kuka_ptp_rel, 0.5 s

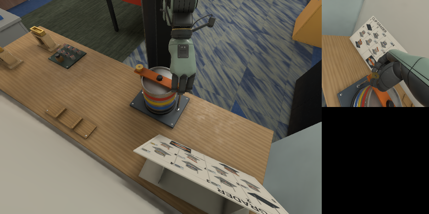R joints 13 2 125 0 -90 1, 542 -83 211, 0 1 -100, 97 -23 0, 21, tips 19 38 148, 28 76 149, 5 79 150, -16 74 145. Torso joints 756. Base. Camera 868 -249 656, -48 12 -87, 23 97 0

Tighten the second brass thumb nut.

PTP_REL {A1 -7.96, A2 0.79, A3 -1.02, A4 -18.16, A5 -3.99, A6 24.54}
GRIP(4.4)
SET_thumb({thumb_x 2.8, thumb_y 1.2, thumb_z -1.4})
SET_index({index_x 0.6, index_y 1.2, index_z 0.6})
SET_middle({middle_x 0.5, middle_y -0.5, middle_z -1.1})
SET_base({forward 0.0, left 0.0, turn_left 0.05})
